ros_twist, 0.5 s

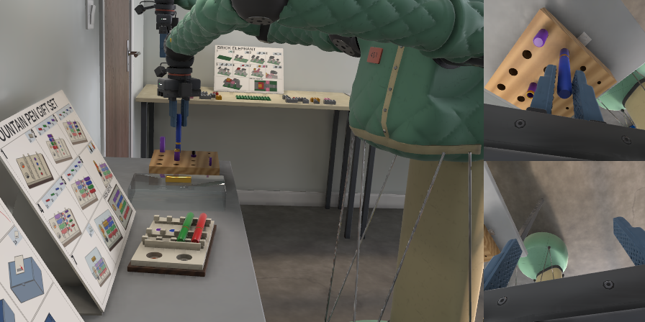R 551 -633 305, 0 0 -100, -34 -94 0, 110. L 606 -306 137, -1 0 -100, -99 -15 0, 21. Camera 1089 1123 422, -42 -87 -25, -91 42 5

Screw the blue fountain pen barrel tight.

right_twist: {linear: {x: 0.000, y: 0.000, z: 0.000}, angular: {x: 0.00, y: 0.00, z: 0.00}}
right_gripper: {position: 0.110}
left_twist: {linear: {x: 0.000, y: 0.001, z: 0.000}, angular: {x: 0.00, y: -0.01, z: 2.07}}
left_gripper: {position: 0.021}
